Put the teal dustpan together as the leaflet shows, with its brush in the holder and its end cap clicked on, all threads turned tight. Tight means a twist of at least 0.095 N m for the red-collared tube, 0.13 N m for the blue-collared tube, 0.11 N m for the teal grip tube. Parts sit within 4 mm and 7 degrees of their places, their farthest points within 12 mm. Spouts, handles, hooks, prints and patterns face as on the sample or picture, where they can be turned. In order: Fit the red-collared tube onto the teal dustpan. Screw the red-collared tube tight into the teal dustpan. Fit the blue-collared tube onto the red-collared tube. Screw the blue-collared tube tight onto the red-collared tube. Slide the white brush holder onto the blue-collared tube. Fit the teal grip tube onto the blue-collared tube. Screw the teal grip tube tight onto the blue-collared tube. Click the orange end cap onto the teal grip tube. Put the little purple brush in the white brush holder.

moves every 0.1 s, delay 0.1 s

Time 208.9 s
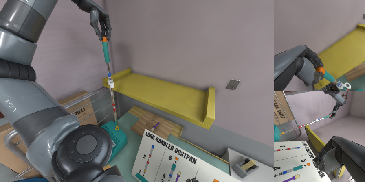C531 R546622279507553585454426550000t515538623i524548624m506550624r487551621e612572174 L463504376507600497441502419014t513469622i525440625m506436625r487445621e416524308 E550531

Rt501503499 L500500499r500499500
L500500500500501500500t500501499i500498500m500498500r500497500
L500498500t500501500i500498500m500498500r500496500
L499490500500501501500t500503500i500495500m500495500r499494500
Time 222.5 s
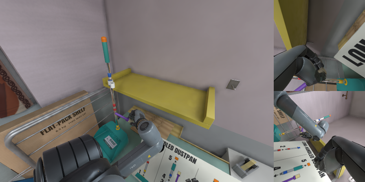C531 R546622279507553585454426550000t515538623i524549624m506550624r487551621e612572174 L494613353442571539482536408014t517472624i525441625m506441625r487443620e449630274 E550531

Ri500503500 L496472492519484491500e511502505
Ri500503500 L496470494519485490500e512502508
Rt501503499i500503500 L496468496519486490500
Ri500502500 L497467498520487489500
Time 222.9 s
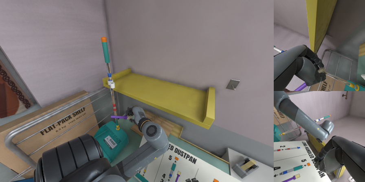C531 R546622279507552585454426550000t515538623i524549624m506550624r487551621e612572174 L492600350443568546510561422014t517472624i525441625m506441625r487443620e455631277 E550531

L497466499520488488500
L497465499520489488500
L496464500521490487500
L496463501521491486500e520499515
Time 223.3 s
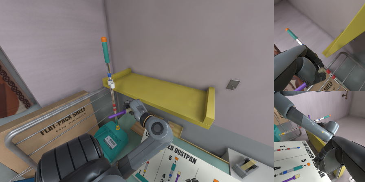C531 R546622279507553585454426550000t515538623i524548624m506550624r487551621e612572174 L490585350447563557535578447014t517472624i525441625m506441625r487443620e462631284 E550531

L495462501521492486500i499513495m500504498e521498517
L494462501520492486500t501484495i499512495e519496522
L493461501520493486500t501485496i499511496m500503499r500500501e518494525
L492461501521494486500t501486496i499510496e518493526
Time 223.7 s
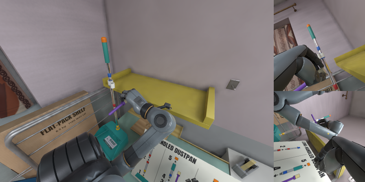C531 R546622279507552585454426550000t515538623i524548624m506550624r487551621e612572174 L488568351453554570557579478015t516473624i524442625m506441625r487443621e471630293 E550531

L492462501521494485500t502484496r500501500
L491461501521494485500t502482495i499512495m500504498r500503499e523491522
L490462501522495485500e525490516
L489463500522496485500e524489515
